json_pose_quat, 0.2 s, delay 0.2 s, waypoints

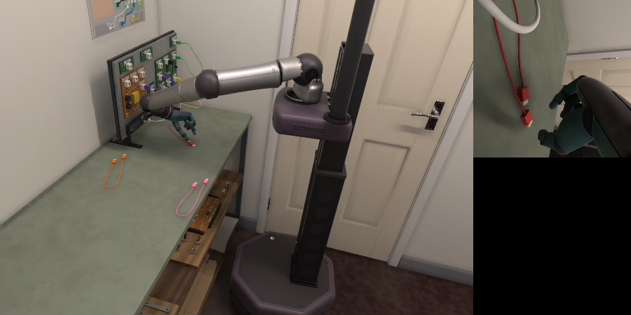R 515 -78 903, -61 18 -77, -33 -94 4, 23, tips 15 21 124, 15 73 125, 6 43 74, -10 40 66, -22 40 60. Base. Camera 120 1258 1667, 11 -84 -53, -98 -17 7
{"arm": {"position": [0.515, -0.078, 0.903], "rotation": [0.038, -0.927, 0.164, 0.336], "gripper": 0.023, "thumb": [0.015, 0.021, 0.124], "index": [0.015, 0.073, 0.125], "middle": [0.006, 0.043, 0.074], "ring": [-0.010, 0.040, 0.066], "little": [-0.022, 0.040, 0.060]}, "base": [0.000, 0.000, 0.000]}

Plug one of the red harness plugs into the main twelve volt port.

{"arm": {"position": [0.519, -0.079, 0.867], "rotation": [0.044, -0.921, 0.162, 0.353], "thumb": [0.015, 0.020, 0.124], "middle": [0.006, 0.044, 0.073], "little": [-0.021, 0.040, 0.059]}}
